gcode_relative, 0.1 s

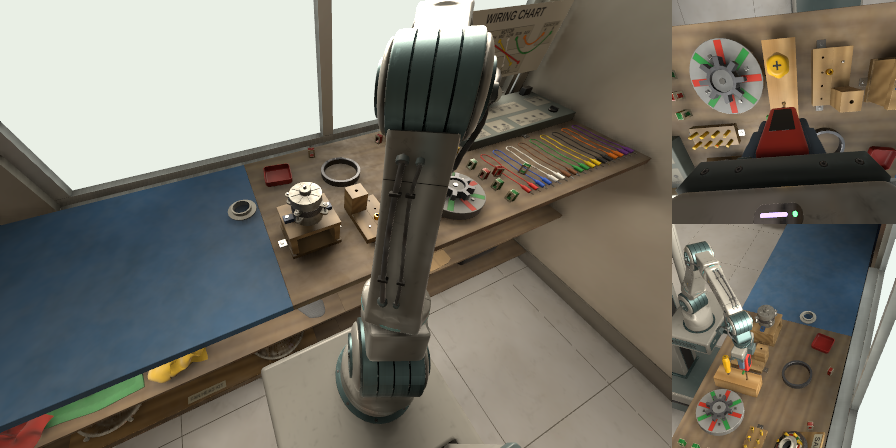R 456 -310 204, -1 0 -100, 0 100 0, 42. Camera -6 118 576, 59 -26 -76, -41 -91 0

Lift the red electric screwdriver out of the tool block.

G91 G1 X-0.4 Y6.0 Z15.4 A0.0 B0.0 C0.0 S31.7
